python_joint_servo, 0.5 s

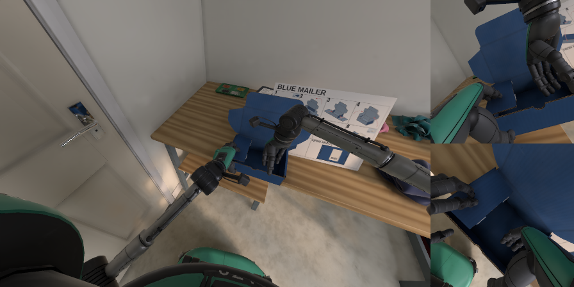R joints 69 37 -75 94 67 -88 54, 455 -106 861, -56 0 -83, 83 2 -56, 73, tips 15 5 124, 21 91 126, 4 94 125, -12 90 121, -28 88 109. L joints 0 14 -32 118 -14 -47 45, 466 14 847, 37 -33 -87, -92 0 -39, 75, tips 15 -13 125, 19 -100 126, 3 -106 124, -12 -108 119, -21 -38 54. Torso joints 276. Base. Head 12 42. Camera 121 17 1329, 66 15 -74, 21 -98 -2
right.servo_j([1.201, 0.645, -1.305, 1.645, 1.170, -1.533, 0.941])
right.gripper.move(0.073)
right.move_thumb(0.015, 0.005, 0.124)
right.move_index(0.021, 0.091, 0.126)
right.move_middle(0.004, 0.094, 0.125)
right.move_ring(-0.012, 0.090, 0.121)
right.move_little(-0.028, 0.088, 0.109)
left.servo_j([0.003, 0.253, -0.556, 2.068, -0.237, -0.828, 0.793])
left.gripper.move(0.075)
left.move_thumb(0.015, -0.013, 0.125)
left.move_index(0.019, -0.100, 0.126)
left.move_middle(0.003, -0.106, 0.124)
left.move_ring(-0.012, -0.108, 0.119)
left.move_little(-0.021, -0.038, 0.054)
torso.move(0.276)
base.move(0.000, 0.000, 0.000)
head.move(0.210, 0.741)

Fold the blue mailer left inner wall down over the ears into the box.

right.servo_j([1.255, 0.754, -1.314, 1.884, 1.038, -1.431, 0.854])
right.gripper.move(0.036)
right.move_thumb(0.015, 0.020, 0.124)
right.move_index(0.021, 0.070, 0.125)
right.move_middle(0.004, 0.071, 0.125)
right.move_ring(-0.012, 0.072, 0.121)
right.move_little(-0.028, 0.072, 0.109)
left.servo_j([0.008, 0.254, -0.555, 2.057, -0.224, -0.834, 0.791])
left.gripper.move(0.072)
left.move_thumb(0.015, -0.014, 0.124)
left.move_index(0.019, -0.102, 0.126)
left.move_middle(0.007, -0.101, 0.129)
left.move_ring(-0.013, -0.104, 0.123)
